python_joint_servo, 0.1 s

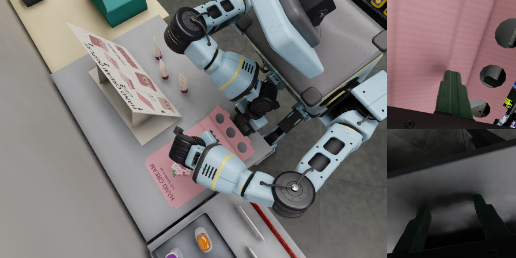R joints 142 -6 -107 123 -93 72 -53, 303 56 21, 25 -1 -97, -1 100 -2, 58. L joints 128 17 -105 84 129 -93 154, 433 59 46, -56 0 -83, -83 -2 56, 0. Torso joints 364. Base. Camera 612 247 920, -16 -30 -94, -84 54 -3
right.servo_j([2.477, -0.108, -1.863, 2.145, -1.622, 1.253, -0.918])
right.gripper.move(0.058)
left.servo_j([2.228, 0.292, -1.840, 1.465, 2.257, -1.620, 2.685])
left.gripper.move(0.000)
torso.move(0.364)
base.move(0.000, 0.000, 0.000)

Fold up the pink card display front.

right.servo_j([2.470, -0.103, -1.877, 2.139, -1.643, 1.246, -0.923])
left.servo_j([2.159, 0.249, -1.851, 1.326, 2.243, -1.658, 2.599])
left.gripper.move(0.001)
